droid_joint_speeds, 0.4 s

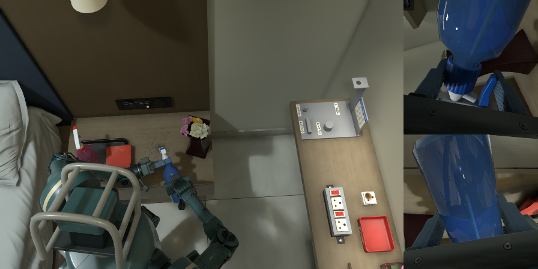R joints 45 2 -94 69 45 -40 15, 379 152 446, 15 49 -86, -90 43 9, 70. L joints 10 45 -68 74 57 50 50, 429 228 493, 89 -46 0, 22 43 -88, 64. Torso joints 182. Base. Camera 57 -359 2110, 31 31 -90, 65 -76 -3

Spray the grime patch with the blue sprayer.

[0.00, 0.00, 0.00, 0.00, 0.00, 0.00, 0.00, 0.42, 0.03, -0.03, -0.02, -0.10, -0.04, 0.03, 0.06, 0.22, 0.000, 0.000, 0.000, 0.000]
